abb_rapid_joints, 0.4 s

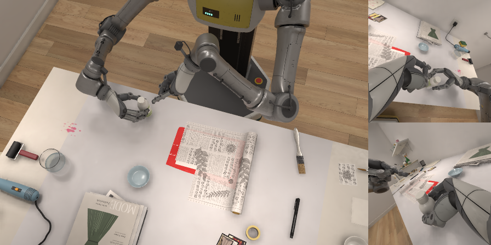R joints 15 42 -3 112 103 -74 23, 524 -200 65, -44 76 -47, 86 50 0, 36, tips 14 23 134, 25 73 135, 7 77 135, -11 74 132. L joints 57 20 -36 122 -136 94 -58, 478 -138 184, -6 -83 -56, -88 -22 42, 0, tips 27 -85 102, 31 -114 134, 6 -43 74, -11 -40 63. Torso joints 581. Camera 996 205 1142, -38 -19 -90, -32 94 -7
T_ROB_R: MoveAbsJ [15.5,42.2,-2.6,112.1,102.6,-73.7,22.6], vmax, fine, tool0;
T_ROB_R: g_MoveTo 36.3;
T_ROB_R: Set_thumb [14.0,22.5,133.9];
T_ROB_R: Set_index [25.0,73.5,135.3];
T_ROB_R: Set_middle [6.7,76.6,135.0];
T_ROB_R: Set_ring [-11.2,74.4,131.9];
T_ROB_L: MoveAbsJ [56.6,19.9,-36.0,121.7,-136.1,94.1,-57.8], vmax, fine, tool0;
T_ROB_L: g_MoveTo 0.0;
T_ROB_L: Set_thumb [27.1,-84.7,102.4];
T_ROB_L: Set_index [30.6,-114.4,134.0];
T_ROB_L: Set_middle [5.7,-42.6,73.8];
T_ROB_L: Set_ring [-10.9,-40.5,63.3];
Set_torso [581.0];

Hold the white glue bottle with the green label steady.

T_ROB_R: MoveAbsJ [15.3,42.0,-2.8,111.7,102.5,-73.7,22.0], vmax, fine, tool0;
T_ROB_R: g_MoveTo 21.2;
T_ROB_R: Set_thumb [17.7,58.8,122.1];
T_ROB_R: Set_index [22.7,54.6,129.3];
T_ROB_R: Set_middle [5.8,64.5,131.2];
T_ROB_R: Set_ring [-11.2,68.0,129.9];
T_ROB_L: MoveAbsJ [56.6,19.9,-36.0,121.6,-136.1,94.1,-57.8], vmax, fine, tool0;
T_ROB_L: Set_thumb [27.2,-85.3,101.9];
T_ROB_L: Set_index [30.9,-117.8,131.6];
T_ROB_L: Set_middle [6.3,-42.4,71.6];
T_ROB_L: Set_ring [-10.8,-40.4,62.9];
